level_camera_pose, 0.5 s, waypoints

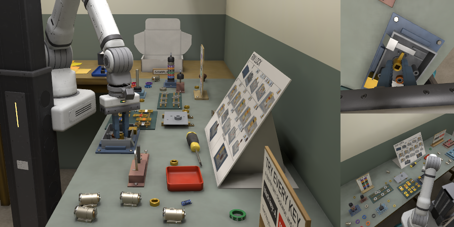R -149 416 1161, 0 100 1, -86 0 -51, 17. Base. Camera 452, 0 29 96, 100 0 0
R463604540500600501414500449017 B500500500

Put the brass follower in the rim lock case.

R463604540500600501414501449032 B500500499
